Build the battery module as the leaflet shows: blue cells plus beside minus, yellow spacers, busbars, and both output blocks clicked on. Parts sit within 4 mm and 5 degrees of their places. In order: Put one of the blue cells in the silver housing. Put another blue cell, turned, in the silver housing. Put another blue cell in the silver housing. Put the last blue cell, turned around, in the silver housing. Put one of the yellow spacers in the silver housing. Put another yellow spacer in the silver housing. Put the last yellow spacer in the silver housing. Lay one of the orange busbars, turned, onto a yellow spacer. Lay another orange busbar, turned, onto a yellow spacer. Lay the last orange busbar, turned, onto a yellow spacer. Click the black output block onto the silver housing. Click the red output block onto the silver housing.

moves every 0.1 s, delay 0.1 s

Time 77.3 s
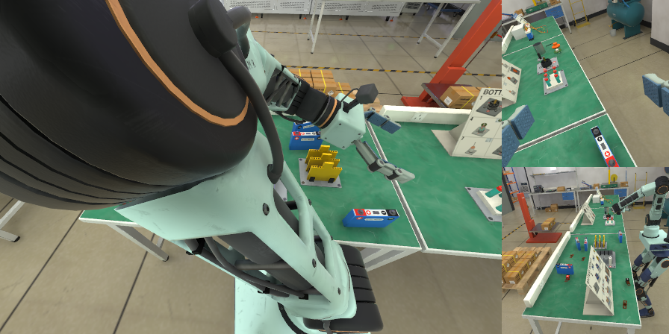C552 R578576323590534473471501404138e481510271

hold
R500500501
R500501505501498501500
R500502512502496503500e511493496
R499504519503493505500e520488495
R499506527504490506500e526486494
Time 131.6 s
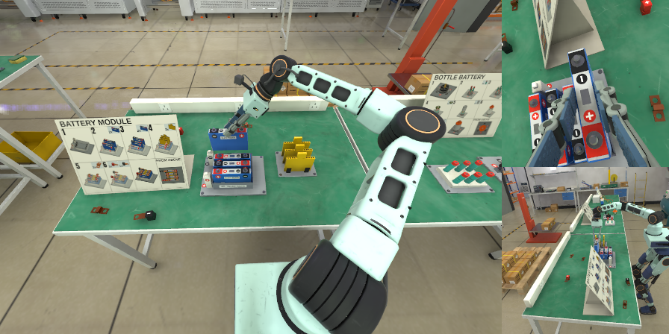C552 R475620391436577498498500600027e582572332

R501518499
R501510499
R501503499
hold
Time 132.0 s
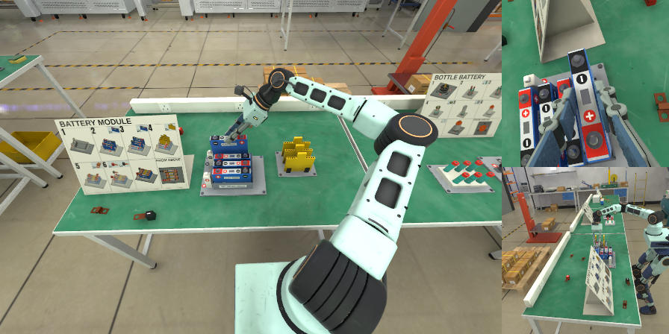C552 R475627391436577498497500600027e583575332

R501497500
R501497500500500501500
hold
hold
R503498499
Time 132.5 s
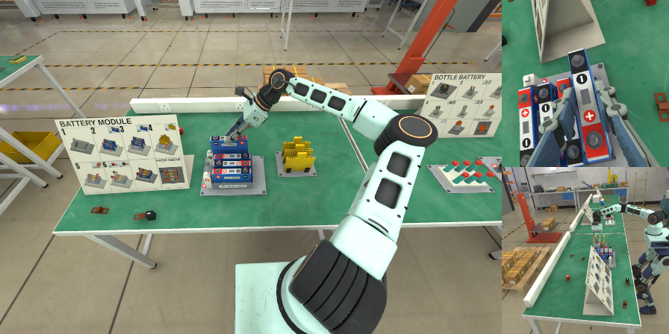C552 R475627391436577498497500600027e583575332

R506500498
R507504497
R506508498500501501500
R504513498
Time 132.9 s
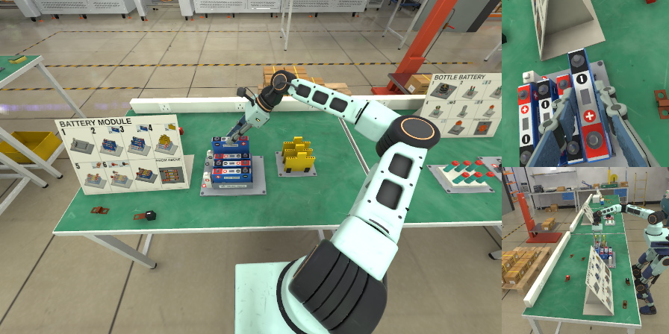C552 R477628391436576498497500600027e585577331

R502517499
R501518500
R500518500
R501515499
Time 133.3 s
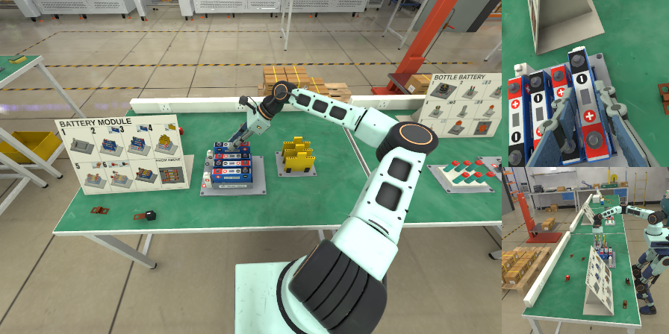C552 R477636391435576498498500600027e586580330

R501512499
R501507499
R500503499
R500502499
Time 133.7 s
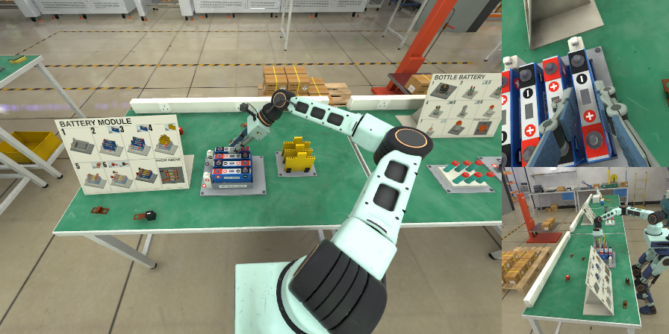C552 R477642391435576498498500600027e586584331

hold
hold
R500498500500500500500
hold
hold
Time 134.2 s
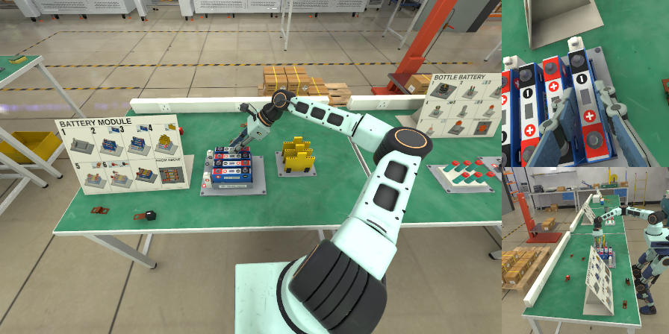C552 R478641391435576498498500600027e586584331

hold
R501498500
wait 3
R500500500500500500510
R500502499500500500504
R499503499501499499500
hold
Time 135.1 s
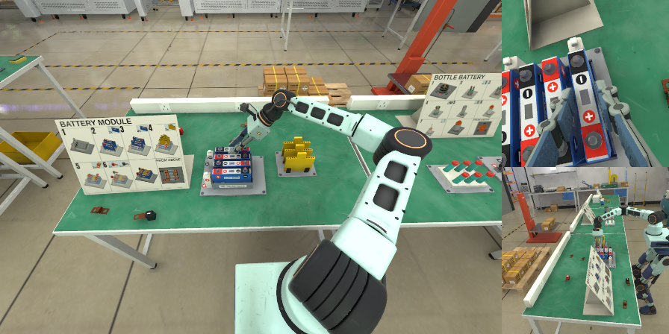C552 R477641391434576499498500600030e585584331

R500501499
R500497499
R500491499
R500481499500501500500
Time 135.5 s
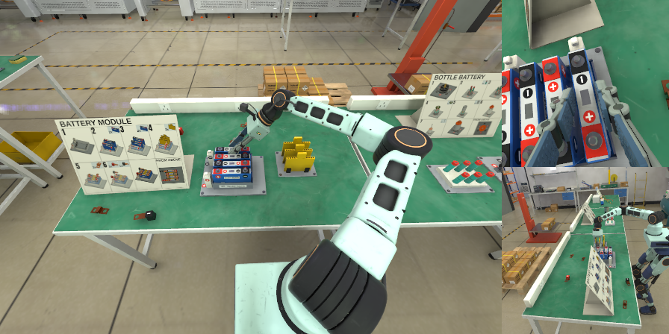C552 R477640391435576498497500600031e585582331

R502474499
R506474500500504500500
R511478502500507501500
R517485503500511502500
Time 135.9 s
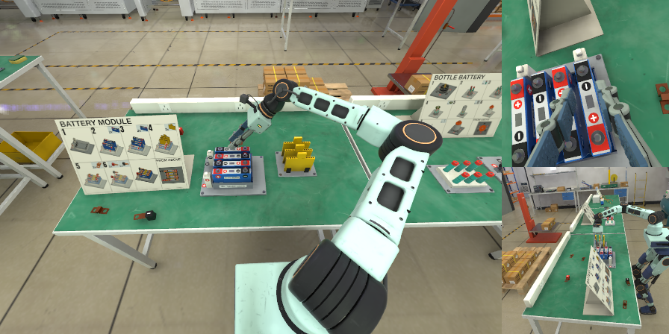C552 R479630391435576502502499600031e588576328

R523492504500515502500
R527497504500517502500
R528499504500518502529
R528500504500519502500
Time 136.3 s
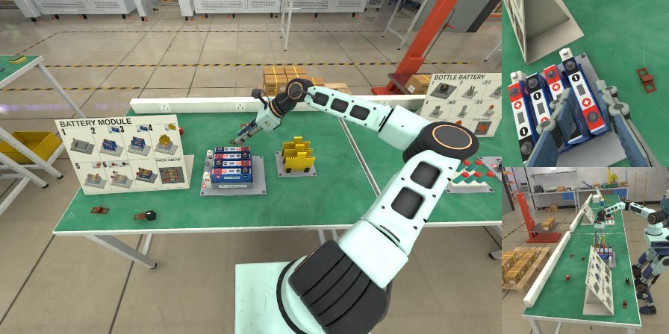C552 R489627393435574517525500597031e597571317

R529501505501519501500
R529501505501519501500
R529500504501518502500
R529500504501518502500
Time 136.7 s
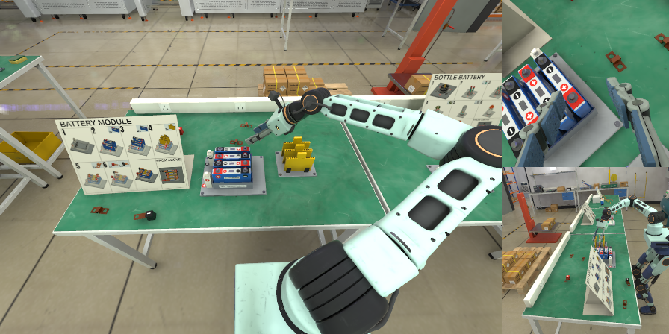C552 R502627394441572536551500586060e603561305

R529500504501519501500
R529500505502519500500
R528500505502519501500e484455483
R528500505502518501500
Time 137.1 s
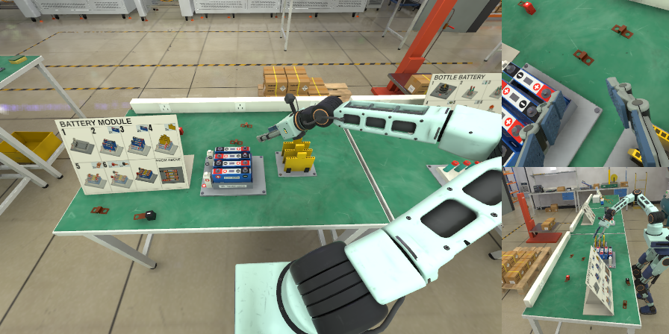C552 R514627396452570553573499568060e599544296

R526499504501516501500e477461490
R525500503501516501500e498491490
R528501503501519501500e520520489
R530499505502520501500e526531490
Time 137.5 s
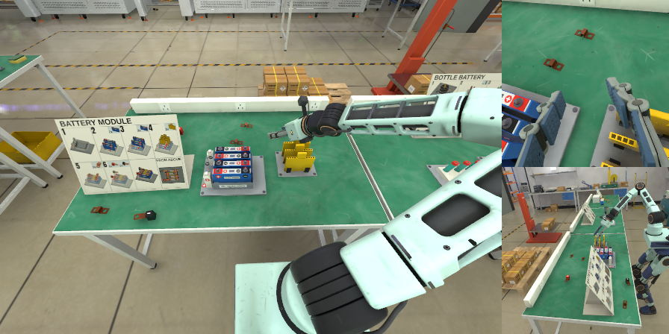C552 R524627397463569563586500551060e595536292

R530499505503520500500e521529492
R529501504502519500500e515525495
R529502504502518500500
R525505504502516500500
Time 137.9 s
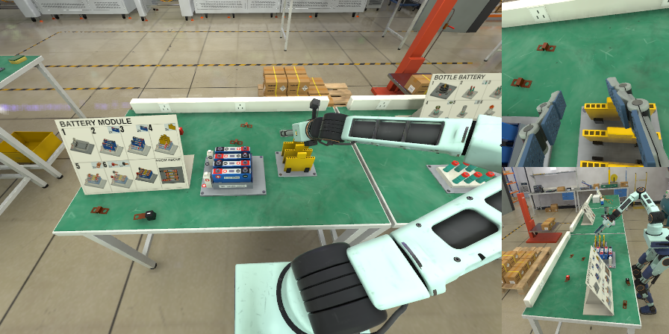C552 R538627399484566573598500521060e605549288

R519508503502513500500
R512509501501508500500
R506508500500505500500
R503505500
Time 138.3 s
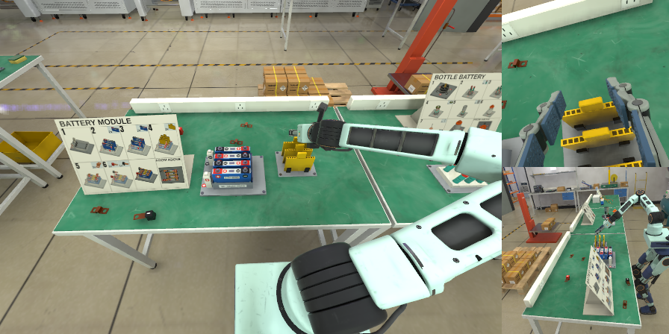C552 R546630400497565576600500504060e607555290

hold
R500500500
hold
hold
R499503500
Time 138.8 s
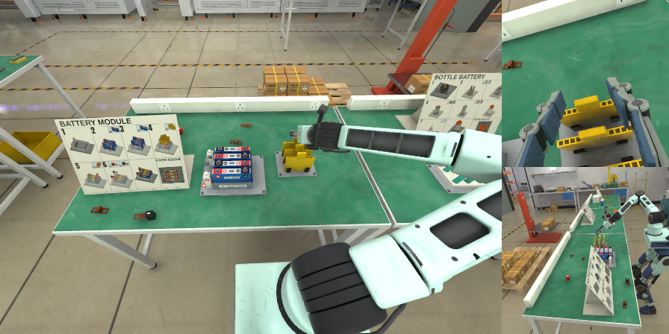C552 R546631400498565576600500503060e607555290

R499507501
R498512503501500500500
R498516504
R498516503
